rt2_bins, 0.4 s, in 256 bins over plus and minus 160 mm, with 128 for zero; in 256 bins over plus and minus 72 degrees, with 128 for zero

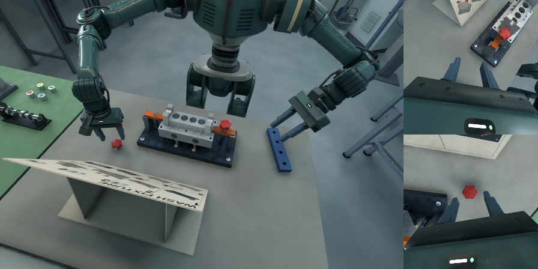R 529 -305 66, 0 0 -100, 36 -93 0, 57. L 443 242 188, 31 -57 -76, -88 -47 -1, 46. Base. Camera 863 77 618, -62 -11 -78, -24 97 6

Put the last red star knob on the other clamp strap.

0 127 130 109 128 128 128 122 128 128 128 128 128 128 148 128 128 128
